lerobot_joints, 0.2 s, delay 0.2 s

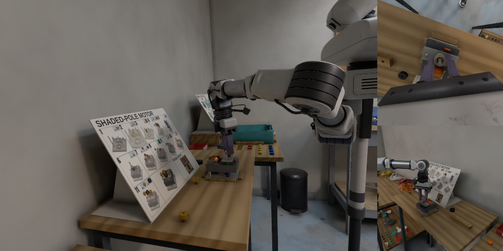R joints -73 111 75 124 59 91 -84, 586 27 99, -9 -5 -99, -51 86 0, 29. Torso joints 549. Base. Camera 470 806 304, 32 -94 -13, -95 -31 -7
{"j1.pos": -73.5, "j2.pos": 110.5, "j3.pos": 74.6, "j4.pos": 124.5, "j5.pos": 58.8, "j6.pos": 90.9, "j7.pos": -84.3, "grip.pos": 26, "t1.pos": 548.5, "forward.pos": 0.0, "left.pos": 0.0, "turn_left.pos": 0.0}

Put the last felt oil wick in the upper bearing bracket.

{"j1.pos": -72.7, "j2.pos": 109.6, "j3.pos": 75.8, "j4.pos": 122.1, "j5.pos": 56.9, "j6.pos": 92.2, "j7.pos": -82.8, "grip.pos": 23, "t1.pos": 548.5, "forward.pos": -0.1, "left.pos": 0.0, "turn_left.pos": 0.0}
